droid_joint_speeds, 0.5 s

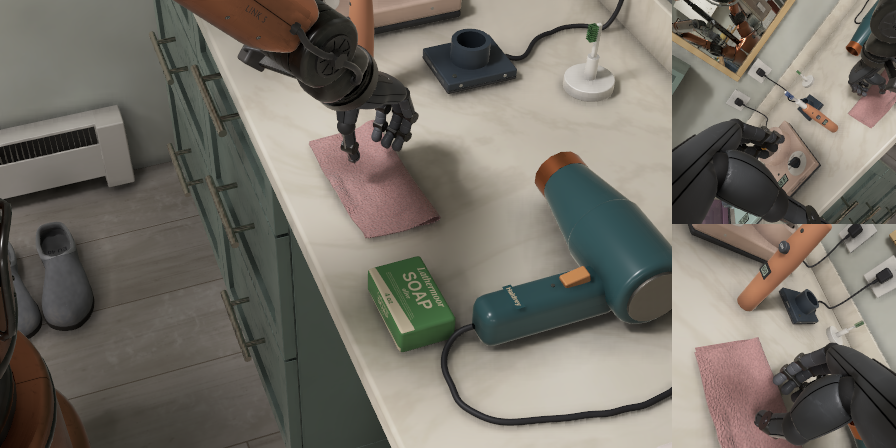R joints 7 52 6 92 -34 7 -6, 591 -119 865, -3 -1 -100, 88 47 -3, 29, tips 13 19 104, 18 61 106, 3 60 105, -11 61 102. L joints -26 8 2 123 -61 37 69, 425 64 1111, 0 0 -100, -100 0 0, 81, tips 13 10 103, 18 -89 104, 3 -89 105, -11 -90 102. Torso joints 124. Camera 283 -931 1587, 23 68 -70, 94 -33 -1

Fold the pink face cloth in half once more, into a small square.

[0.79, 0.48, 1.22, -0.58, -0.16, 1.02, -1.46, 0.64, 0.000, 0.000, 0.000, 0.000, 0.000, 0.000, 0.000, 0.000, 0.000, 0.000, 0.000, 0.000, 0.00, 0.00, 0.00, 0.00, 0.00, 0.00, 0.00, 0.00, 0.000, 0.000, 0.000, 0.000, 0.000, 0.000, 0.000, 0.000, 0.000, 0.000, 0.000, 0.000, 0.000]
